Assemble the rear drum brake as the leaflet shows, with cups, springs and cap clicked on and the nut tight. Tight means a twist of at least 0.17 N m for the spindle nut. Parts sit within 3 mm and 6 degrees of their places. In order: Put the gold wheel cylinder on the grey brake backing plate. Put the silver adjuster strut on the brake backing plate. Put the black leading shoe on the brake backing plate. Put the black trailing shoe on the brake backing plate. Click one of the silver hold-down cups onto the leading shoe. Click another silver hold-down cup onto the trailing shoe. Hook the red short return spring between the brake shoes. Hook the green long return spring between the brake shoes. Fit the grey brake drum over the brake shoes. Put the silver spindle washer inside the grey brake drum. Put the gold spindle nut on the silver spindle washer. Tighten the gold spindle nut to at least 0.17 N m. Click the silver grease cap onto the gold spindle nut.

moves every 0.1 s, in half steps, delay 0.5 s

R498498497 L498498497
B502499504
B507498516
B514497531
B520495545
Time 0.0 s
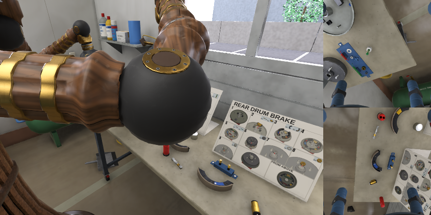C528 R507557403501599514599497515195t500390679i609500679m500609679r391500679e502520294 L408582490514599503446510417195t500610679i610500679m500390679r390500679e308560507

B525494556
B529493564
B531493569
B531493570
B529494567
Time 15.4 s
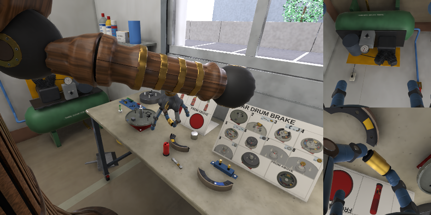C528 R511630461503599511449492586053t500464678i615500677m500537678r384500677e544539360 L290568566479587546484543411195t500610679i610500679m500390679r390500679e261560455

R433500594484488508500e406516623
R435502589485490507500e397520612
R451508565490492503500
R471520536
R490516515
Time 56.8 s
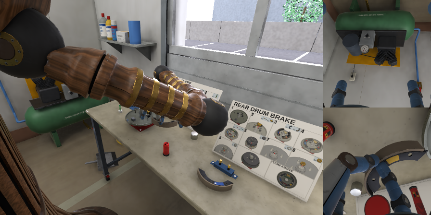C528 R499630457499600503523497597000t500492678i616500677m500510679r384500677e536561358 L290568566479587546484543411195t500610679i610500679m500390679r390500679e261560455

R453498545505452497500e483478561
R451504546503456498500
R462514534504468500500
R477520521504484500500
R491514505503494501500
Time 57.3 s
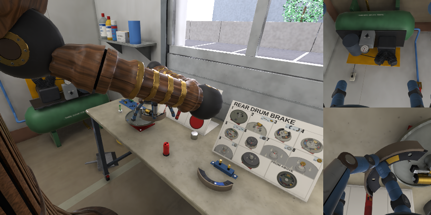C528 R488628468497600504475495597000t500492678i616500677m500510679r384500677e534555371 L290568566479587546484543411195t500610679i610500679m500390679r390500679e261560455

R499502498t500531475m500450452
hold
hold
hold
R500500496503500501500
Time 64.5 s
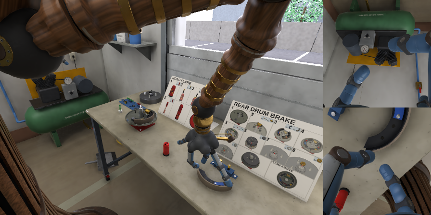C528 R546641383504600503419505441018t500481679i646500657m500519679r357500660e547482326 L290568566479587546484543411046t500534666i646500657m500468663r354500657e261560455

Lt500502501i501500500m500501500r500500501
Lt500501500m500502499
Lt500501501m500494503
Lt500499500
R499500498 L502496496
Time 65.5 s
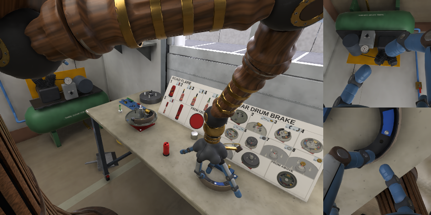C528 R550647379500600500422500437018t500481679i646500657m500519679r357500660e549490320 L290568566479587546484543411041t500531663i646500657m500470662r355500659e261560455

R501526490t500503500m500497500r497500497e499554456
R500518496t500505500m500495500e500540472
Rt500505500e499526482
Rt500505500m500495500r497500497
R498500497t500505500m500495500
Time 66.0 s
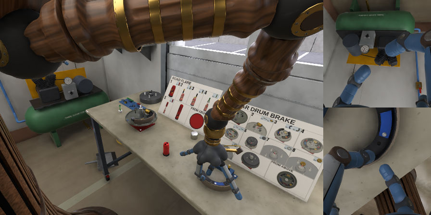C528 R550650377500600500423499436018t500481679i646500657m500519679r357500660e549497313 L290568566479587546484543411042t500531663i646500657m500470662r355500659e261560455

R501498497t500505500m500495500
Rt500505500
Rt500513492i497500502m500480487r498500498
Rt500525481i494500505m500462470r501500501
R499498498t500534470i492500506m500451452r505500504
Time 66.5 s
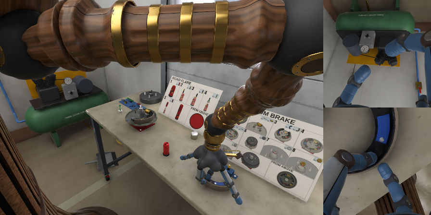C528 R550653376500600500424500436006t500488679i646500657m500514679r358500661e548504308 L291568566479587546484543411042t500531663i646500657m500470662r355500659e261560455

R499484498t500533472i492500506m500453455r507500506e497504483
R497470499t500533472i492500506m500453455r508500506e493510465 L498498497
R489460509500504500500t500533473i492500505m500453456r507500505e490520457
R476452526500508500500i492500505e491532461
R463438551499514498500i492500505r501500501e497524488
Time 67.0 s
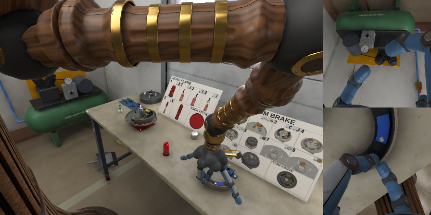C528 R550654376500600500423500436000t500492678i642500661m500510679r360500663e548504308 L291568566479587546484543411042t500531663i646500657m500470662r355500659e261560455

R452428571499518498500i492500505
R443428584499522498500i492500505
R438430587499526498500i492500504
R436436588500530500500i492500504e513488576
R435440586500532500500e511488584
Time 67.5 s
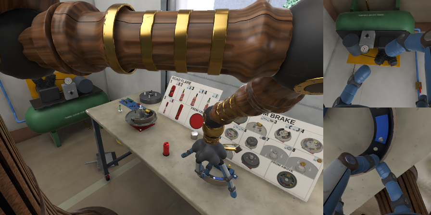C528 R547644380500600500421500439000t500492678i630500669m500510678r372500672e546508299 L290568565479586546484543411042t500531663i646500657m500470662r355500659e261560455

R435444589500534500500e509488593
R434448592500534500500e506492602
R433454594499536498500e502500607
R430458594499538498500e497504607
R431462595500538500500e489502612
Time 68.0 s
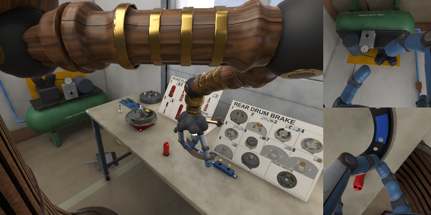C528 R531625404501600499408501461000t500492678i618500676m500510678r371500671e550505317 L290568566479587546484543411042t500531663i646500657m500470662r355500659e261561455

R431466595500540500500e482500616
R429470595499540498500e476506618
R430472596499538498500e468506620
R431480598501538497500e461510617
R429484599501540497500e455510614
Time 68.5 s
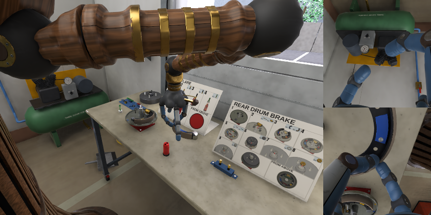C528 R513612431502600498400502495000t500492678i616500677m500510678r370500671e550503346 L290568566479587546484543411042t500531663i646500657m500470662r355500659e261560455

R428488597501540497500e448512611
R429492599501538497500e440510609
R429498599501536497500e433518606
R429504599501534497500e425520604
R430514596503532498500e422524599
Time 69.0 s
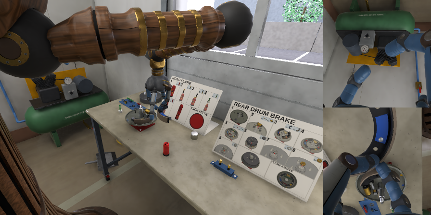C528 R494606459502600496406503533000t500492678i616500677m500510678r370500671e541505378 L290568566479587546484543411042t500531663i646500657m500470662r355500659e261560455

R431524595503530498500e415532591
R434536592502528496500e407538587
R438552587502526496500e402546581
R448570572503524498500e406556569
R462584553503520498500e418562550
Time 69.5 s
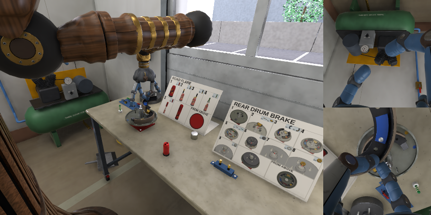C528 R474606487502600494424506564000t500492678i616500677m500510678r370500671e522510407 L290568566479587546484543411042t500531663i646500657m500470662r355500659e261560455

R482578528503512498500e446554526
R497558507503506498500e471540510
R505528497e487520506
R502508496e494508501
Re493500504
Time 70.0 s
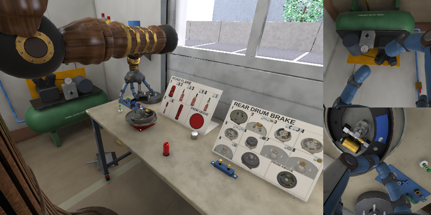C528 R457621511502600492443508582000t500492678i616500677m500510678r370500671e498523426 L290568566479587546484543411042t500531663i646500657m500470662r355500659e261560455

R500496496
hold
hold
R503498498502502503500
R503502498504506507500
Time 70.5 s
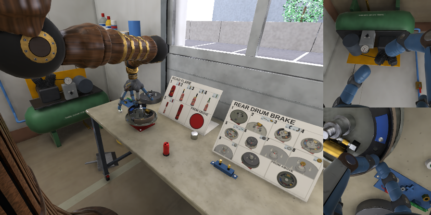C528 R456632514503600494447507584000t500492678i616500677m500510678r370500671e494528428 L291568565479586546484543411042t500531663i646500657m500470662r355500659e261560455

R502506496
R502508496
R501508497501500502500
R499506498
R501506497500500500500
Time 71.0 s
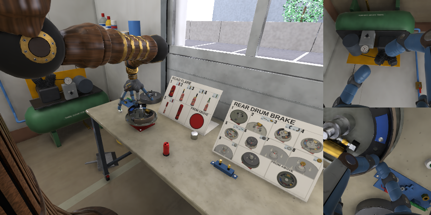C528 R456632514502600495448505585000t500492678i616500677m500510678r370500671e496528426 L290568566479587546484543411042t500531663i646500657m500470662r355500659e261560455

R500506496
R500508496
R500508496
R500508496
R499506498
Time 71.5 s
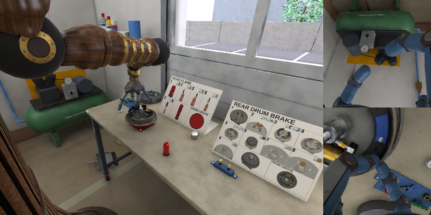C528 R456635514499600496449503586000t500492678i616500677m500510678r370500671e496531426 L290568566479587546484543411042t500531663i646500657m500470662r355500659e261560455

R499502498
hold
hold
Rt500518488m501473481
Rt500501500m500499500
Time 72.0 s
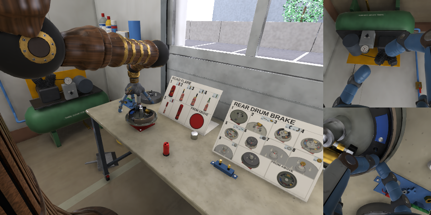C528 R456639514500600496449503586000t500492678i616500677m500510678r370500671e496533426 L290568566479587546484543411042t500531663i646500657m500470662r355500659e261560455

Rt500499500m500501500
R500498496t500499500m500501500
Rt500499499m500501499
Rt500498499m500502499
Rt500495499i512500494m500504499r493500495
Rt500495500i517500491m500505500r491500494
R501496497i517500490m500503501
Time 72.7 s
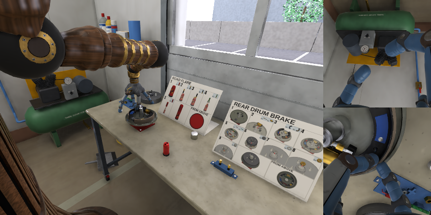C528 R456639514500600496449503586003t500489679i616500677m500512679r370500671e496533426 L290568566479587546484543411042t500531663i646500657m500470662r355500659e261560455

Ri516500489r494500495
R500496496t500499501i513500490r495500496
Ri510500492m500499500r495500496
Rr495500496
R501498497i503500497r495500495
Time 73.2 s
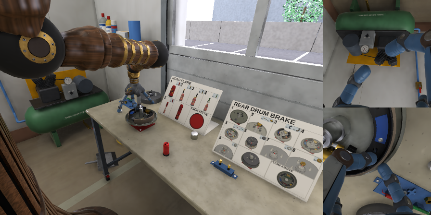C528 R456639514500600496449503586013t500484678i629500670m500517678r364500666e496533426 L290568566479587546484543411042t500531663i646500657m500470662r355500659e261560455

R501488497r495500495 L512494488
R501468497 L529490475
R503444493r497500497e511466498 L552490459
R508422483e524452493 L575492445
R517406471502500499500r497500497e543444479 L584498438
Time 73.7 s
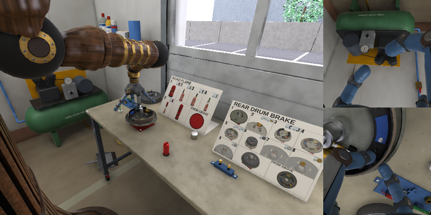C528 R456638514500600496449503586014t500483679i645500659m500517679r358500662e496533426 L290568566479587546484543411042t500531663i646500657m500470662r355500659e261560455

R530398456503500501500r497500497e557436467 L585506436
R542406437503500501500r497500497 L582518439
R552426419503500501500 L580530442e509506511
R552458419 L564532452e500496507
R544488434 L542530465e502502503
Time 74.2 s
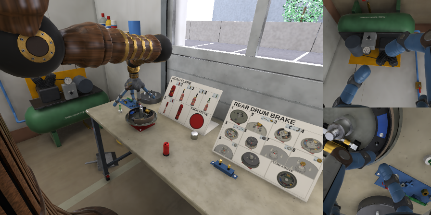C528 R457625512500600497449503586014t500483679i646500657m500517679r361500663e504522423 L304567556479586546484544411042t500531663i646500657m500470662r355500659e263563456

R526504458498500501500r494500495 L522522482
R510504482 L508510493
hold
Rr495500496
Rr495500496
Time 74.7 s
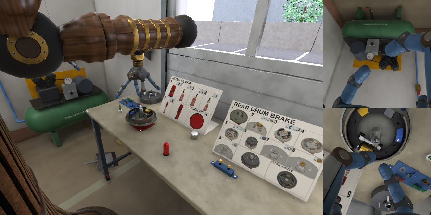C528 R469606494500600501449500586014t500483679i646500657m500517679r363500665e523510406 L324573541479586547484544412042t500531663i646500657m500470662r355500659e265566457

Rr495500496 B500501500
Rr496500496 B501505500
B502511500
Rr497500497 B503518500
Rr495500496 B503524500
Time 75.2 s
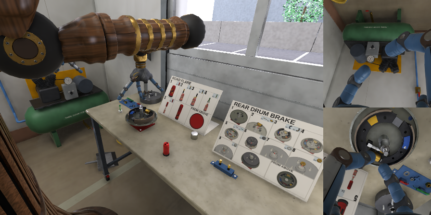C528 R471607491500600500449500586014t500483679i646500657m500517679r359500662e525510404 L325576540479586546484543411042t500531663i646500657m500470662r355500659e266567457

Rr497500497 B504529500
Rr498500498 B505534501
B506538501
B507542500
B507546500
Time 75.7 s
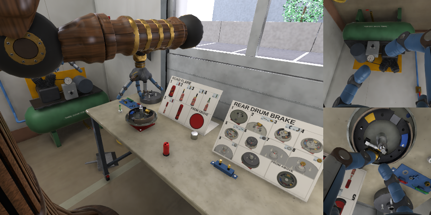C528 R468607495500600500449500586014t500483679i646500657m500517679r357500660e520510411 L322575545479586546484543411042t500531663i646500657m500470662r355500659e261567463

B507550500
B508552501
B508554501
B508556501
B509557500
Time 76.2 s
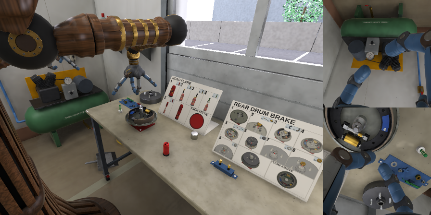C528 R456607513500600500449500586014t500483679i646500657m500517679r354500658e507510429 L310576562479586546484543411042t500531663i646500657m500470662r355500659e249567481

B509557500
R501500497 B508556500
B508555500
B508553501
B508551501
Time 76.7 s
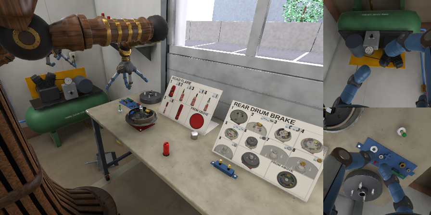C528 R438607537500600500448500586014t500483679i646500657m500517679r354500658e490510454 L292576586479587546484543411042t500531663i646500657m500470662r355500659e231567505

B507548500
B507544500
B506540501
B506536501
B505531500
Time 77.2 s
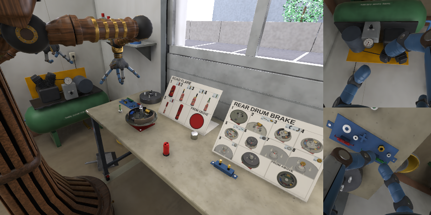C528 R420607563500600500448500586014t500483679i646500657m500517679r354500658e472510479 L274576612479587546484543411042t500531663i646500657m500470662r355500659e213567530

B504525500
B503520500
B502515500
B501509500
hold
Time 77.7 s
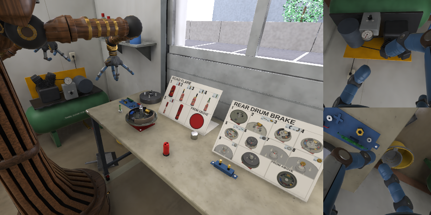C528 R407607581500600500448500586014t500483679i646500657m500517679r354500658e460510496 L260576630479587545484543411042t500531663i646500657m500470662r355500659e201567547

hold
hold
hold
hold
hold
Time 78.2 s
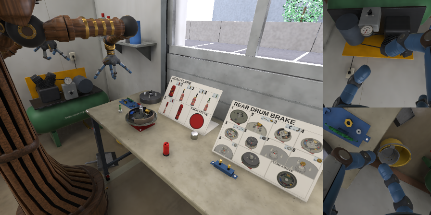C528 R402607588500600500448500586014t500483679i646500657m500517679r354500658e456510502 L255576637479587545484543411042t500531663i646500657m500470662r355500659e196567553

Le489482502
Le478460502
Le472448500
Le474450499
Le481462500
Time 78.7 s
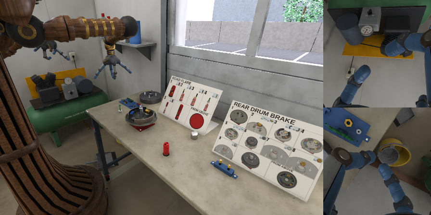C528 R402607588500600500448500586014t500483679i646500657m500517679r354500658e455510502 L256576637479587546484543411042t500531663i646500657m500470662r355500659e196567553

hold
hold
hold
R517476482506500499500 L530512496499500498500t500498500m500501500e529542525
R537450468515500493500 L561530493499502494500t500495500m500506500e549564538
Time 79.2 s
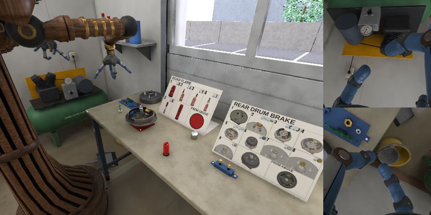C528 R402607588500600500448500586014t500483679i646500657m500517679r354500658e455510502 L256576637479586546484543411042t500531663i646500657m500470662r355500659e190555552

R555436455530500489500 L587540489498502489500t500495500m500510500e550560540
R565430444545500485500 L600544484497504483500t500495500m500505500
R573430435550500482500 L609544479495504477500t500495500m500505500e546550526
R577436430547500481500 L609544476495506473500t500498500m500501500e542544519
R580442431533500485500 L610544473494506475500t500497498i499500501m500507497r501500500e548544522
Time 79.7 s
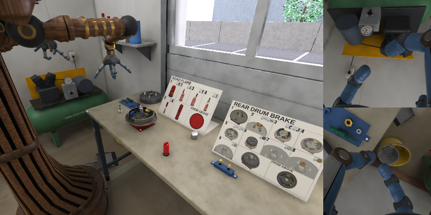C528 R404604586501600503448498586014t500483679i646500657m500517679r354500658e460506496 L260578637481587545485543411040t500530663i646500657m500470662r355500659e195562556

R583448433516502488500 L612544472495504480500t500498500i499500500m500501500r499500499
R588454437503502489500e517456401 L613540471496504486500t500497498i499500501m500504497r499500499
R590460436497502490500e506450410 L611538468497504488500t500500501i501500499m500498502r496500496
R580466440495504491500e502456422 L601532467499502487500t500500501i504500496r496500496
R571472443493504492500e498466436 L586526469502502487500i503500497m500498502r495500496e560546506
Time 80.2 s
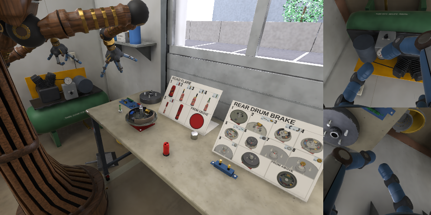C528 R424586572517589542446473580014t500483679i646500657m500517679r354500658e476492461 L289591632499591542490542410025t500523663i646500657m500478663r355500659e207576563

R570474446493502492500e495468438 L582524469503502489500r497500497e563550499
R579474441493502492500e499490426 L595530464502502487500i504500497r497500497e563550499
R589472434495504491500e504512414 L608534458502504485500e566544500
R595476429494504490500 L611534456500504484500i502500498e568540501
R595478429492504491500 L612532453496504486500e574538502
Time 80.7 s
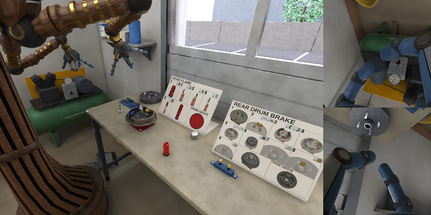C528 R447574555526586543445477580014t500483679i646500657m500517679r354500658e478480437 L319602624512591539493540409022t500521663i644500659m500480663r358500661e225588569

R593480430492504491500e487486428 L610534454494504487500e578536502
R593482430492504491500e494526424 L607534454494502487500e578534497
R593484430492504491500e492528430 L606534452494502487500e579532494
R595486429492504491500e485504441 L608532451493504488500e576528491
R593488430492504491500e483490449 L607534449493504488500e577526488
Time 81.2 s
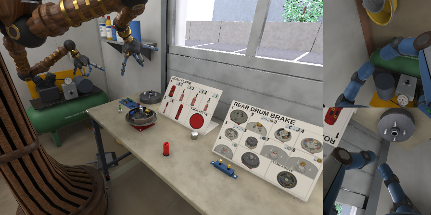C528 R471567537534587537445486583014t500483679i646500657m500517679r354500658e476477413 L347611614524589538496540409022t500521663i646500657m500479663r354500658e244600569

R585490436493504492500e484492458 L598532453494504490500e570524484
R556494457e490496476 L565520468498502492500e549520480
R526496477498502497500e497498490 L530510484499502494500e529518471
R512496488498502497500 L516506492e534534437
R512494488 L512506493498500497500e553544402
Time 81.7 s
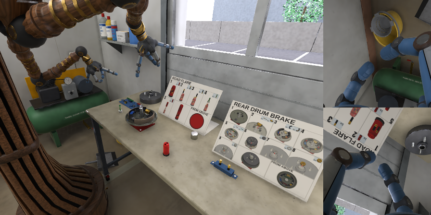C528 R498563517541586529447497585014t500483679i646500657m500517679r354500658e472479394 L378620600534589532497534406022t500521663i646500657m500479663r354500658e266608567

R515496486499502498500 L508504493e542532423
R515498486499500498500 Le518512468
R514498489499500498500 L496500500
R513496490
R512496488496500498500
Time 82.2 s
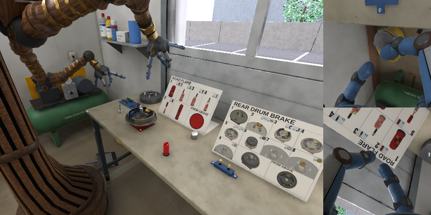C528 R510562508544586526448501586014t500483679i646500657m500517679r354500658e469477389 L392625593538588528497531405022t500521663i646500657m500479663r354500658e278617553

R513496487
R512496488499502498500
hold
R499498498
hold
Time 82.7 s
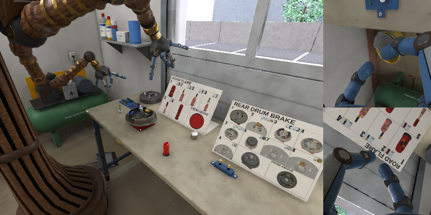C528 R515562505545586524449503586014t500483679i646500657m500517679r354500658e469477387 L393626592539588528498531405022t500521663i646500657m500479663r354500658e280618548

hold
hold
hold
R494496501 L496500500
L494502501
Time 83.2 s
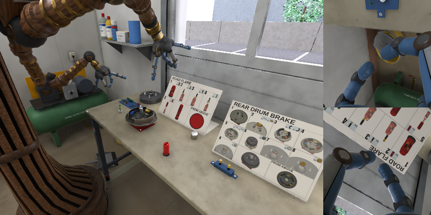C528 R518562503546586523449504586014t500483679i646500657m500517679r354500658e468478386 L393626592539588528498531405022t500521663i646500657m500479663r354500658e280618548

R494498501
hold
hold
hold
hold
hold
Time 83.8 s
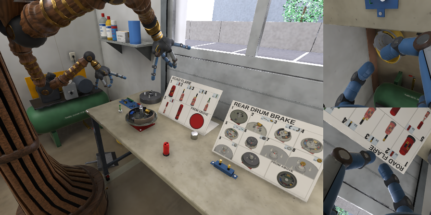C528 R517562503546586523449504586014t500483679i646500657m500517679r354500658e469478386 L393626593539588528498531405022t500521663i646500657m500479663r354500658e280618548

L496500498
L495502496
L496504493498500501500
L495504491497500499500
L495506489497500499500
L494508487
L495508484496500500500
L495508484
L494510483496500500500
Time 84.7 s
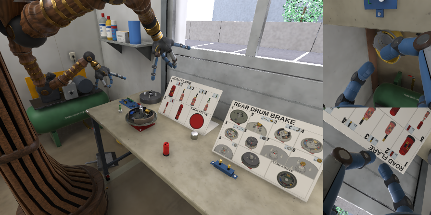C528 R517562503546586523449504586014t500483679i646500657m500517679r354500658e469478386 L393627592538588527498530405022t500521663i646500657m500479663r354500658e280619547

L495510480494500501500
L496510479494500501500
L497510476496500500500
L496510474495498499500
L498510473493500500500e505506478
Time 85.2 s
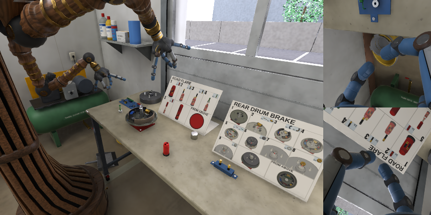C528 R517562503546586523449504586014t500483679i646500657m500517679r354500658e469478386 L392629588538589525498528404022t500521663i646500657m500479663r354500658e279619544

L497510472493500500500e511508472
L498508471493500500500e511506475
L500508469493500500500e512506477
L503508466493500500500e512506474
L503506466493500500500e512506474
